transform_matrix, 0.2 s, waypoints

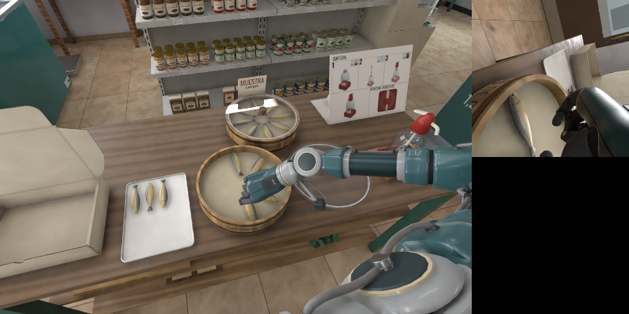R 423 -256 895, 52 3 -85, -6 100 0, 20, tips 16 22 106, 17 71 108, 6 44 72, -10 41 61, -22 39 55. Base. Camera 120 -42 1497, 58 -30 -76, -47 -88 0
matrix: -0.852 -0.063 0.519 0.423 -0.054 0.998 0.033 -0.256 -0.520 0.000 -0.854 0.895; gripper: 0.020; thumb: 0.016 0.022 0.106; index: 0.017 0.071 0.108; middle: 0.006 0.044 0.072; ring: -0.010 0.041 0.061; little: -0.022 0.039 0.055
base: 0.000 0.000 0.000

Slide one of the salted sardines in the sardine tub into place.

matrix: -0.817 -0.244 0.523 0.426 -0.203 0.970 0.136 -0.268 -0.540 0.005 -0.841 0.897; gripper: 0.021; index: 0.017 0.071 0.107; middle: 0.006 0.043 0.074; ring: -0.010 0.041 0.063; little: -0.022 0.039 0.057
